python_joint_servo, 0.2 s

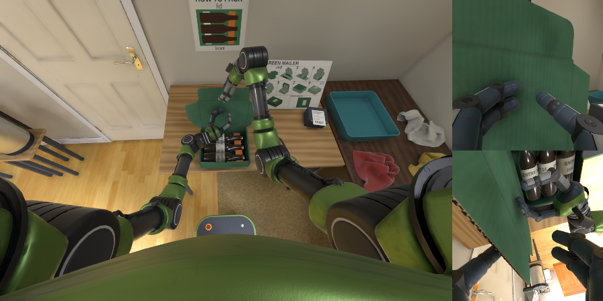R joints -12 33 94 8 -86 -146, 667 4 353, -3 46 -88, -98 14 11, 60, tips 0 -39 145, 12 38 146, -12 37 147. L joints -9 8 71 103 -64 -23, 649 1 234, 85 -50 18, -50 -86 0, 20, tips 0 19 146, 12 -18 147, -12 -18 147. Torso joints 725. Base. Camera 97 26 912, 45 -3 -89, -4 -100 2
right.servo_j([-0.205, 0.584, 1.648, 0.147, -1.508, -2.543])
right.gripper.move(0.060)
right.move_thumb(0.000, -0.039, 0.145)
right.move_index(0.012, 0.038, 0.146)
right.move_middle(-0.012, 0.037, 0.147)
left.servo_j([-0.157, 0.139, 1.231, 1.806, -1.117, -0.410])
left.gripper.move(0.020)
left.move_thumb(0.000, 0.019, 0.146)
left.move_index(0.012, -0.018, 0.147)
left.move_middle(-0.012, -0.018, 0.147)
torso.move(0.725)
base.move(0.000, 0.000, 0.000)

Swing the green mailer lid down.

right.servo_j([-0.214, 0.544, 1.738, 0.143, -1.570, -2.526])
right.move_thumb(0.000, -0.038, 0.145)
right.move_index(0.012, 0.039, 0.147)
right.move_middle(-0.012, 0.038, 0.147)
left.servo_j([-0.157, 0.138, 1.233, 1.806, -1.117, -0.409])
